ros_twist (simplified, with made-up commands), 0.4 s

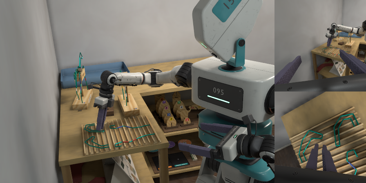R 345 -565 894, 26 -10 -96, -86 -48 -18, 13. L 349 54 1089, 16 -98 -15, -98 -17 8, 128. Base. Camera 1067 683 1639, -57 -73 -37, -77 64 -7

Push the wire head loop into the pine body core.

right_twist: {linear: {x: 0.136, y: 0.076, z: -0.034}, angular: {x: 0.18, y: 0.47, z: -0.13}}
right_gripper: {position: 0.013}
left_twist: {linear: {x: 0.000, y: 0.000, z: 0.000}, angular: {x: 0.00, y: 0.00, z: 0.00}}
left_gripper: {position: 0.128}
cmd_vel: {linear: {x: 0.000, y: 0.000}, angular: {z: 0.000}}
